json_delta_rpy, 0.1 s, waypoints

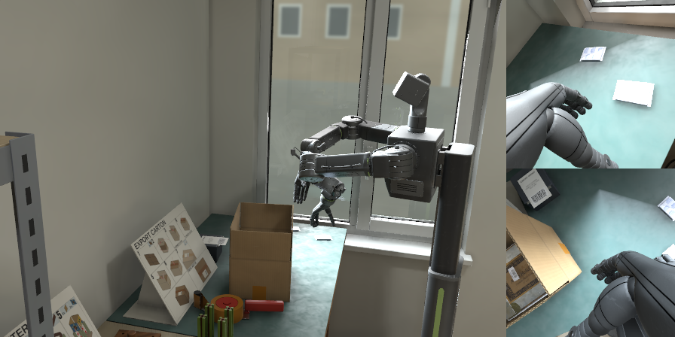R 463 93 1096, -33 78 -53, 47 -35 -81, 81, tips 13 -11 103, 18 89 104, 3 90 106, -10 91 102, -24 88 86. L 408 -87 912, -28 -5 -96, -94 20 27, 74, tips 13 4 105, 18 -82 105, 4 -83 105, -10 -83 102, -23 -83 88. Base. Camera -201 1871 1714, 43 -86 -26, -89 -45 2

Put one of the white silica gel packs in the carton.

{"right": {"position": {"x": -3.8, "y": -1.9, "z": 4.4}, "rotation": {"roll": 0.2, "pitch": -2.3, "yaw": 0.7}, "thumb": {"thumb_x": -0.2, "thumb_y": -0.2, "thumb_z": 0.7}, "index": {"index_x": -0.1, "index_y": 0.7, "index_z": -0.4}, "middle": {"middle_x": -0.1, "middle_y": 0.5, "middle_z": 0.1}, "ring": {"ring_x": 0.1, "ring_y": -0.2, "ring_z": 0.0}, "little": {"little_x": 0.1, "little_y": 0.1, "little_z": 0.1}}, "left": {"position": {"x": 14.1, "y": -63.7, "z": -14.1}, "rotation": {"roll": 3.5, "pitch": -9.7, "yaw": -27.8}, "grip": 0.91, "thumb": {"thumb_x": 0.2, "thumb_y": -0.3, "thumb_z": -0.1}, "index": {"index_x": -0.1, "index_y": -0.2, "index_z": 0.2}, "middle": {"middle_x": 0.0, "middle_y": -0.2, "middle_z": 0.0}, "ring": {"ring_x": 0.0, "ring_y": 0.2, "ring_z": 0.0}, "little": {"little_x": 0.0, "little_y": -0.5, "little_z": -0.4}}, "base": {"forward": 0.3, "left": 0.3, "turn_left": 0.0}}
